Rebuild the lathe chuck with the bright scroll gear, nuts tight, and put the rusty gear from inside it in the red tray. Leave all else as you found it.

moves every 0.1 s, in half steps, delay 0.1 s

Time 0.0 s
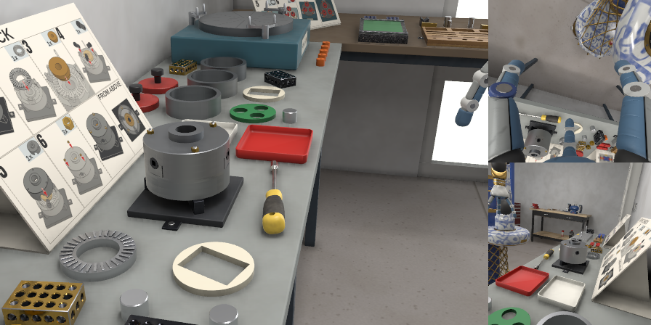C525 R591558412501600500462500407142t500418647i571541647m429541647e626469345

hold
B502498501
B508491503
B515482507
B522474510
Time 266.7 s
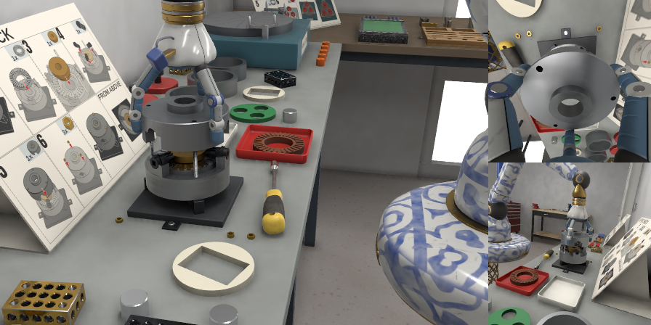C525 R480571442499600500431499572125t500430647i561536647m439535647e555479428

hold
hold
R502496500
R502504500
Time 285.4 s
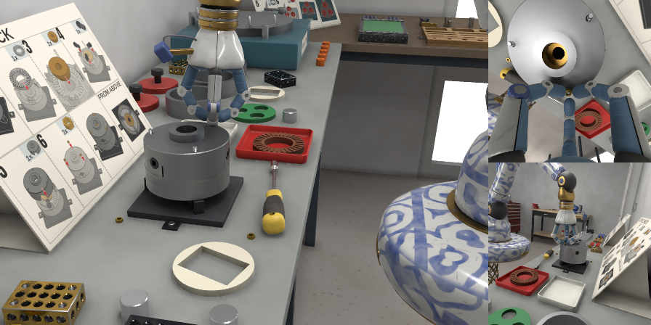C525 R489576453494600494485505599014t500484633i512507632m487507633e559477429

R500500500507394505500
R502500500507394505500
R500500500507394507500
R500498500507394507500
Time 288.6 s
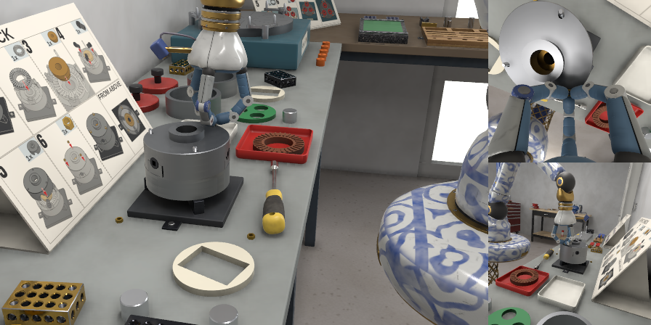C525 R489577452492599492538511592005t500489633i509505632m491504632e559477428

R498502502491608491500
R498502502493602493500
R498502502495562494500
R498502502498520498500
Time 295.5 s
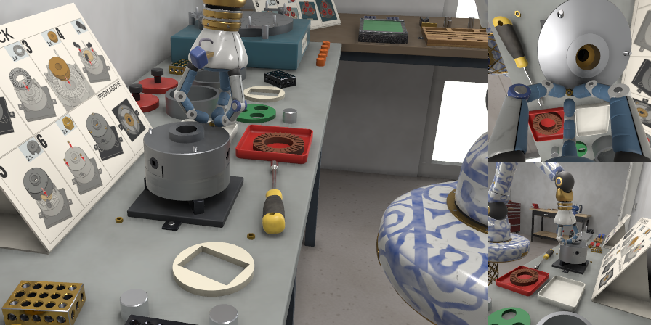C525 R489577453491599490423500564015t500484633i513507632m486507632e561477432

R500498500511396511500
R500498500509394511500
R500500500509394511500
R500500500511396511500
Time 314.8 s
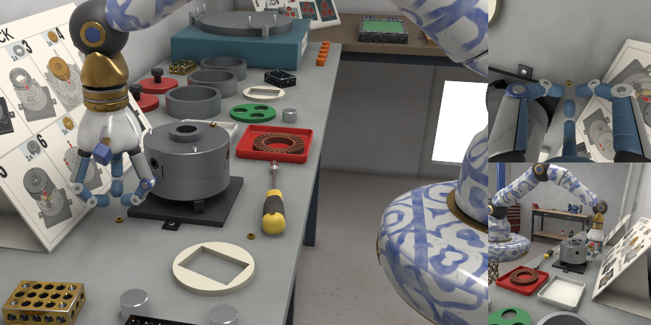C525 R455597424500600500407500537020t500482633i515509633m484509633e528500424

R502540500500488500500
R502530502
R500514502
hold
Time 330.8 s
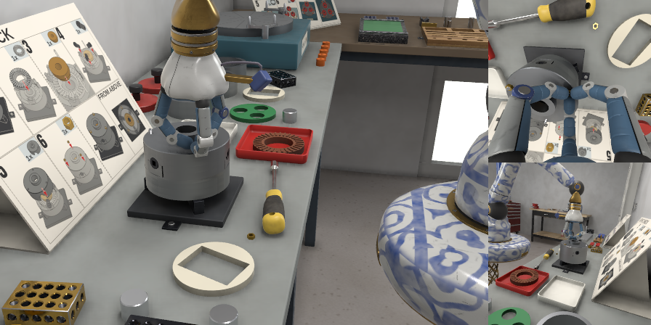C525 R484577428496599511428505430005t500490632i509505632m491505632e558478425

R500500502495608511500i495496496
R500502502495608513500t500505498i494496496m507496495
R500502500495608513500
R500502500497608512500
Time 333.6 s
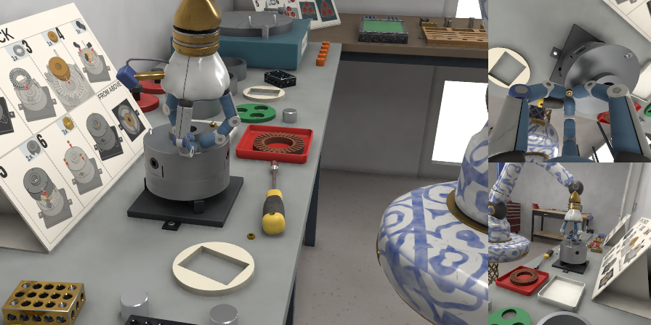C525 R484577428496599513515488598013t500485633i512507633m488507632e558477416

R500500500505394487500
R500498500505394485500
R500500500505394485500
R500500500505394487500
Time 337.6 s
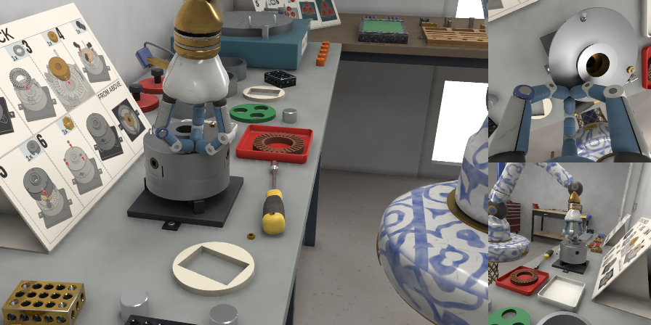C525 R484577428494599515588498547004t500490633i509505633m491505632e558477412

Rt500504497i494497495m505497497
R500502502500492500500t500501499i498499498m502499499
R500500502502478498500t500499500i501500500m499500500
R500498502503444492500i501501500m499501500
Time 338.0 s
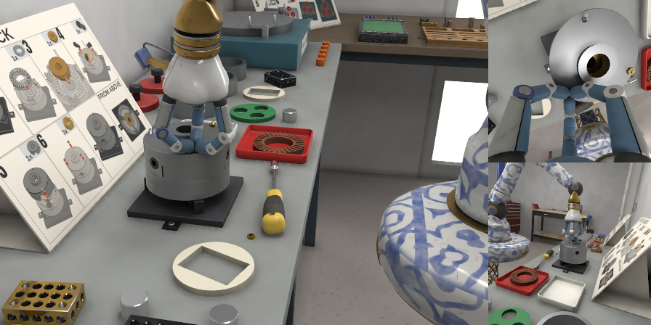C525 R484577428494599515586497551005t500489633i509505633m491505632e558477412

R500498500505410485500t500498500i503501500m498502500
R500498500506398483500t500497500i503502500m497502500
R500498500507396485500t500496500i504503500m497502500
R500500500505394485500i503502500
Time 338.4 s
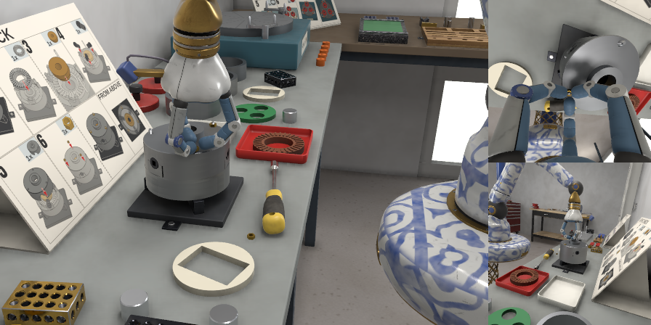C525 R484577428495599515535487593011t500487633i511506633m488506632e558477414

R500500500506394483500
R500500500506394483500
R500500500504394483500
R500500500504396483500
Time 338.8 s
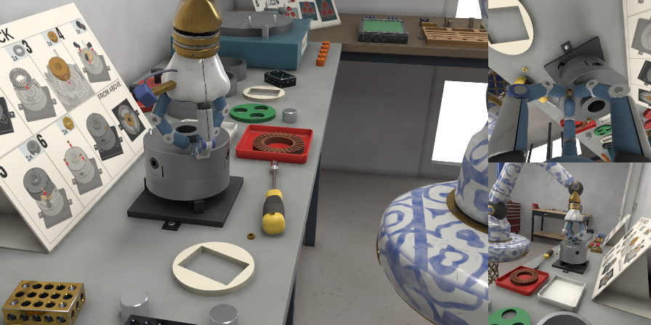C525 R484577429495599515446485583015t500484633i514508633m487507632e558477418

R500500500507396485500
R500500500507394485500
R502500500506394483500
R500500500506394483500
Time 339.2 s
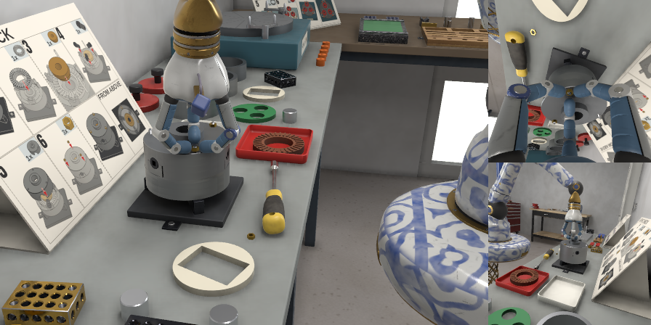C525 R484577429495599515404491526015t500484633i514508633m487508632e558477420

R500500500504396483500
R500500500505396485500
R500500500507394485500e500502520
R500498500507394485500
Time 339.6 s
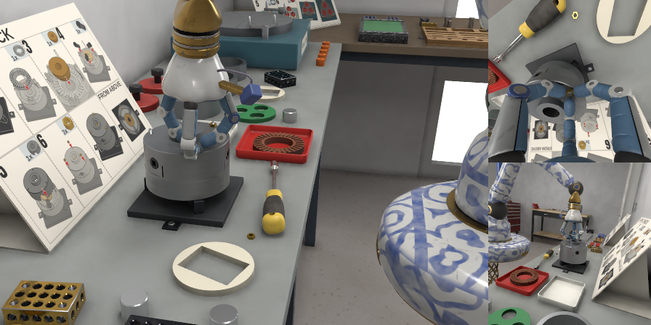C525 R484577428495599515415504448015t500484633i514508633m487508632e558477423

R500500500506394483500t500504500i497499500m502499501
R500502498506396483500t500506500i495498500m504498501
R500504500505402485500m504498500
R500502500503440492500t500505500i495497500m505497500
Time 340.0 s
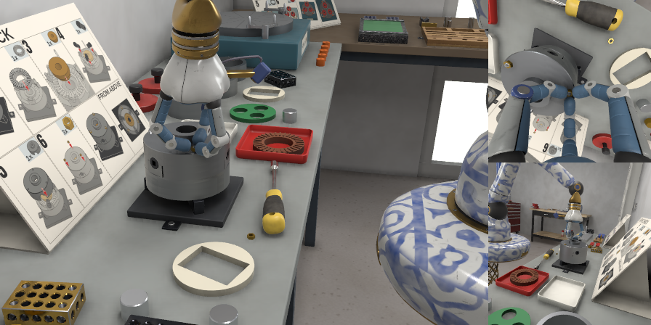C525 R484577428495599516479514403008t500489633i511506633m489506633e558478427

R500502500500488498500t500500499i495497500m505497500
R500502500497544506500t500501498i498499498m502499498
R500502500495588513500t500504497i496498496m504498496
R500502500496606517500i495498495
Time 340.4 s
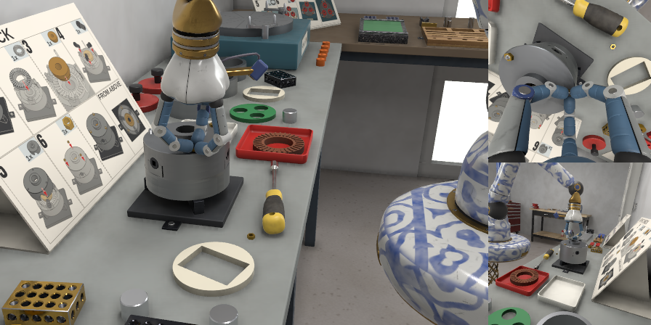C525 R484577428495599515473513405005t500489633i509505633m491505633e558478427

R500502500496608517500i495497496m505497496
R500502500494608517500i495496496m506497496
R500502500494608517500t500505497i494496495m507496495
R500502500494608517500i493495495
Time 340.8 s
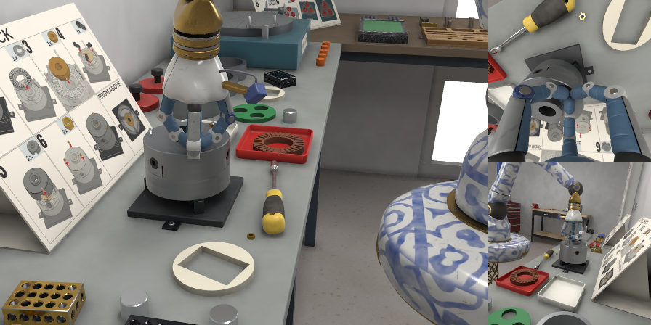C525 R484577428495599516410502456005t500490632i509506633m491505633e558477423

R500502500494608517500
R500502502494606517500
R500502502494606517500
R500502502494608517500
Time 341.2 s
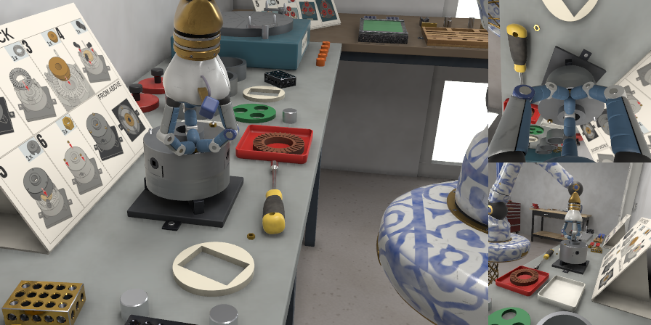C525 R484577428495599516407489536005t500490632i509506633m491506633e558477420

R500502502494608517500
R500502502496608517500
R500502502496606517500
R500502502494606519500e501500494
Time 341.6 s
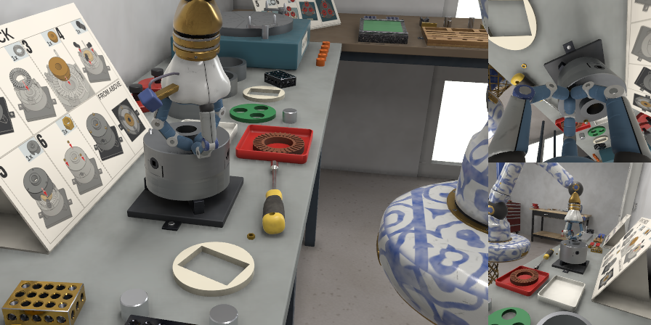C525 R484577428495599516465483592005t500490632i509505633m491505633e558477417

R500502502494608519500
R500502502494608519500
R500502502494608519500
R500500502494608519500
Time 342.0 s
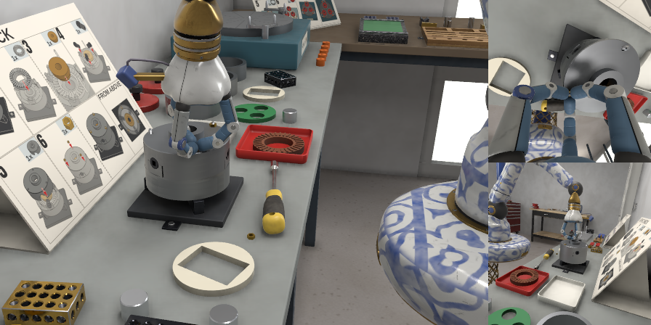C525 R484577428494598517547488588005t500490632i509505633m491505632e558477414

R500500502494598517500
R500502502497560510500
hold
R500500502500504500500
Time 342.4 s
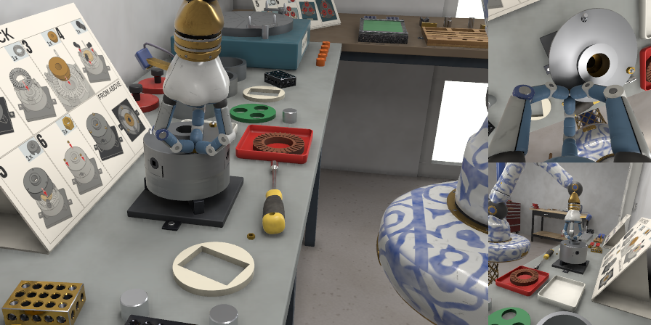C525 R484577428494598517588497548005t500490633i509505633m491505632e558477412

hold
hold
R500500502502490498500t500504498i494497495m505497497
R500500502502476496500t500501499i498499498m502499499
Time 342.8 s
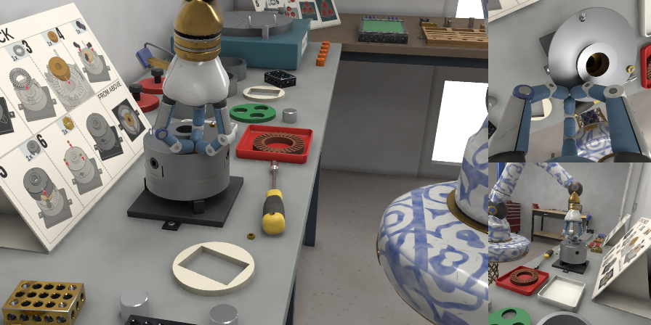C525 R484577428494598517588497548005t500490633i509505633m491505632e558477412

R500498502503442492500t500499500i501500500m499500500
R500498502507408485500t500498500i501501500m499501500
R500498500506392481500t500498500i502501500m498502500
R500498500506388481500t500498500i503502500m497502500
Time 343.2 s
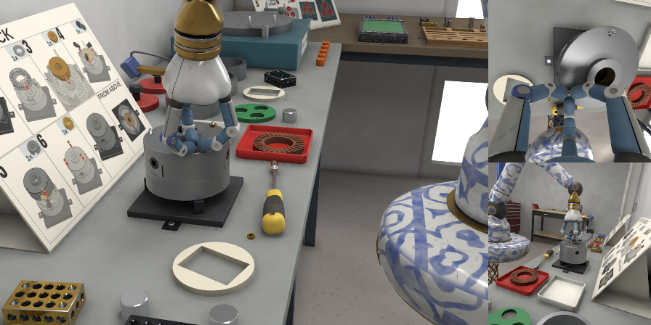C525 R484577429494598517552488585007t500488633i509505633m490505632e559477413

R500498500506390481500t500497500i504502500
R500500500506390481500m498501500
R498500500506390481500
R500500500506390481500m499501500
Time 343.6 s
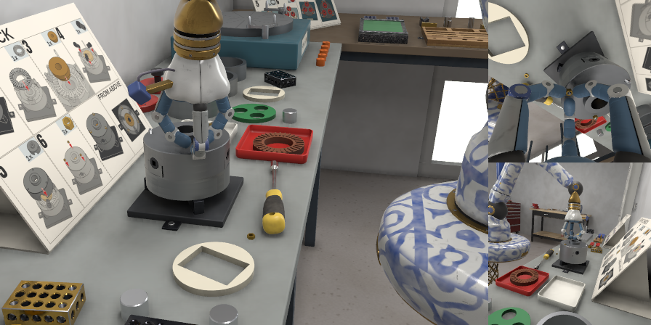C525 R484577429494598516469483593014t500485633i513507633m487507632e559477416

R500500500506390481500
R500500500506390481500
R500500500506390483500
R502500498506390483500
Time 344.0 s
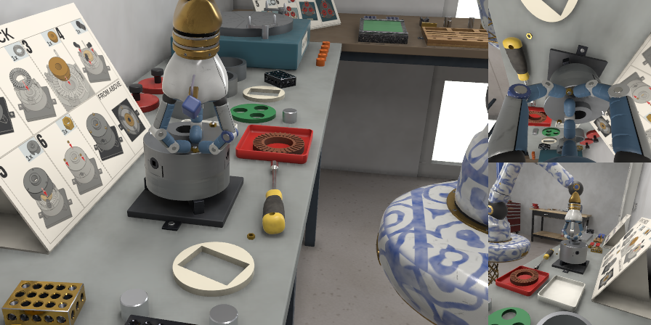C525 R484577429495598517408489537015t500485633i513507633m487508632e558477419

R502500500508390481500
R500500500508390481500
R498500500506390481500
R500500500506390481500
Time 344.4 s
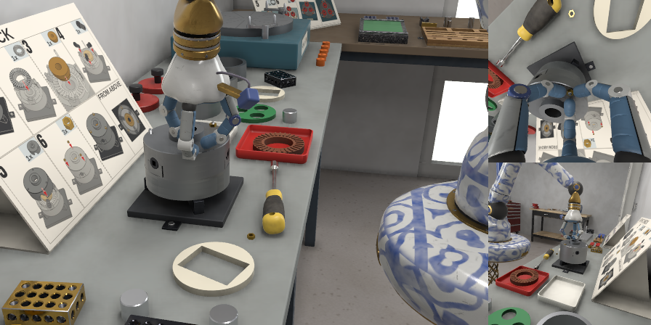C525 R484577428495598517417505445015t500485633i513507633m487508632e558477423

R500500500506390481500
R500500500506392483500
R500500500506390483500
R502498500506390481500
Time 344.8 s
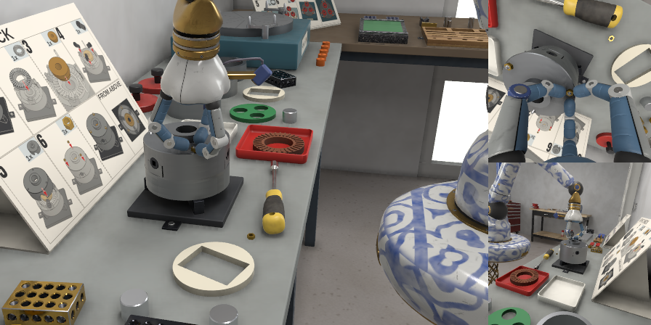C525 R484577429494598517476515404015t500485633i513507633m487508632e558477425

R500498500508390481500
R500500500506390483500t500503500i497499499m502499500
R500502500506390483500t500505500i495498499m504498500
R502504500507398485500t500505500
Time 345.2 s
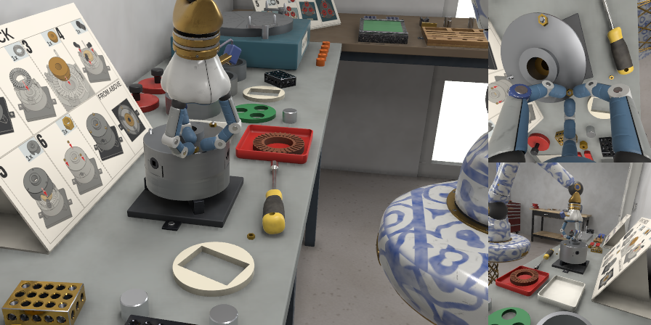C525 R484577429495598517558517421012t500486633i512507633m487507632e558478429

R500504500503438490500t500505500i496498500m504497500
R500500500500486498500t500500499i496498500m504497500
R500502498497544508500i501500500m504497500
R500502500495590515500t500504497i495497496m505497496
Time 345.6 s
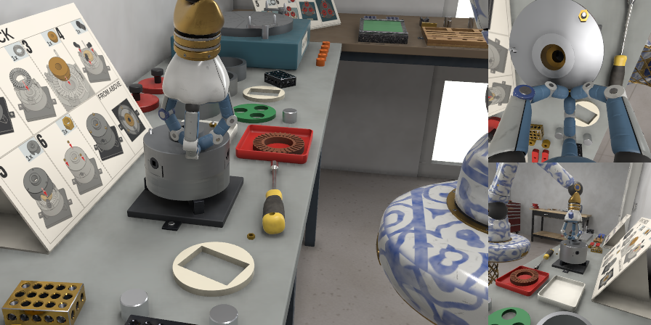C525 R484577429494598517581515443005t500489633i509505633m491505633e558478431

R500502500494608517500t500506497
R500502502494612517500i494497496m505498495
R500500500494612517500t500506497i494496496m507497495
R500500500494610517500t500506496i494495495m508496494e499500492
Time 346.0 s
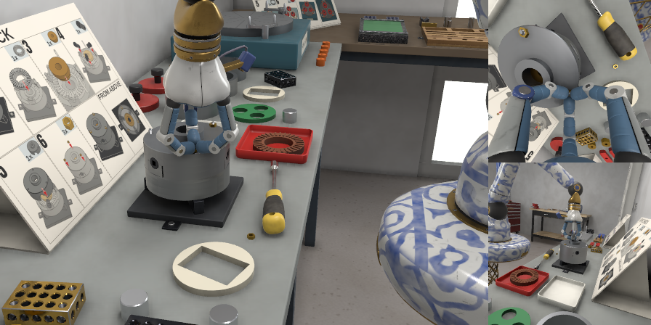C525 R484577428495598517513518402005t500489633i508506632m491505633e558478427

R500502500492608519500t500507496i493494495
R500502502492610519500t500507495i493494494m509496493
R500500502494610517500t500508495i492493494m510495492
R500500500494608517500
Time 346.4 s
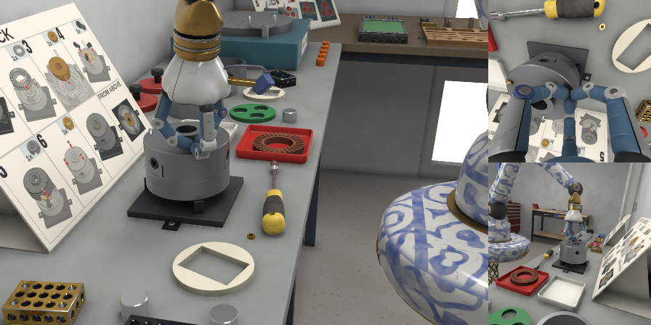C525 R484577428495598517433509426005t500490633i508506632m491505633e558477425

R500502500494608519500i491492492m511494490
R500502500494610519500t500509494i490491491m512493489
R500500502492610517500
R500500502492608519500i489490490m513492488
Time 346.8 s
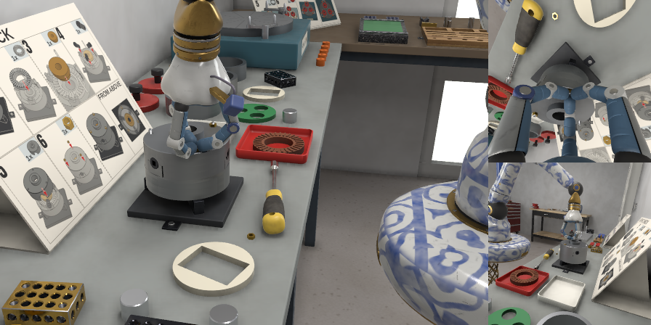C525 R484577428495598517400495500005t500490632i508506632m491506633e558477421

R500500502494608519500t500510494i488490489m514492488
R500500502494610517500i487490488m515491487
R500500502494610519500
R500502502494606519500t500511492i486489486m516491485
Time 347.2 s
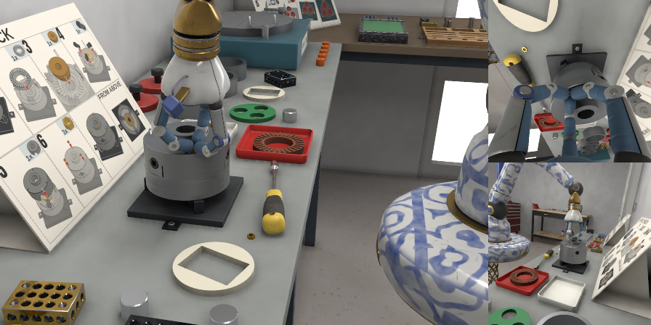C525 R484577428495599516435484575004t500490632i508506633m491506633e558477418

R500502502494596517500i485489485m516490485
R500502502495586515500
R500502502495576513500t500512492i483488484m517490484
R500502502497568512500t500513491i483488482m518490483
